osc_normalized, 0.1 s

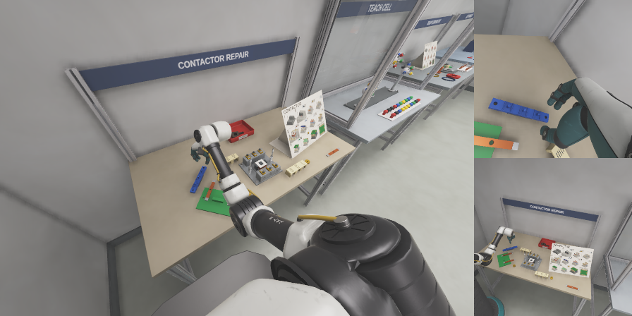R 592 -174 154, 0 1 -100, 86 52 1, 37, tips 15 21 124, 23 73 125, 6 73 125, -10 40 66, -21 39 59. Base. Head -32 46. Camera 61 -45 709, 59 -36 -72, -52 -85 0

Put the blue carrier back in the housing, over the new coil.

[0.015, 0.039, -0.011, -0.003, -0.006, 0.098, 0.22, 0.000, 0.000, 0.000, 0.000, 0.000, 0.000, 0.000, 0.000, 0.000, 0.000, 0.000, 0.000, 0.000, 0.000, 0.000, 0.000, 0.000, 0.000, 0.000, 0.000]
